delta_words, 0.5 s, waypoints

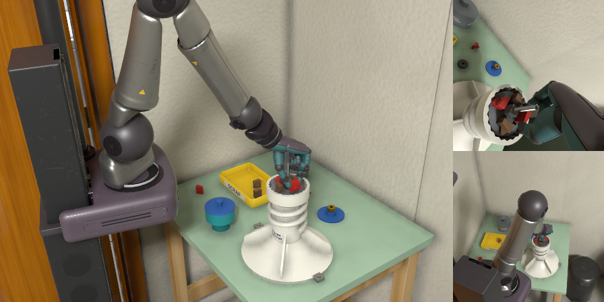R 141 693 1085, 15 96 -24, 85 0 53, 10, tips 17 28 124, 17 61 126, 7 45 63, -10 43 56, -22 42 51. Base. Camera 1577, -2 48 87, 100 4 0

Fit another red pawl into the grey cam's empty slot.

R right 1 down 8 near 3 tipnear 2 tipleft 1 close 10t501520494i502478491m500499501r500500500l501499501 B500500500
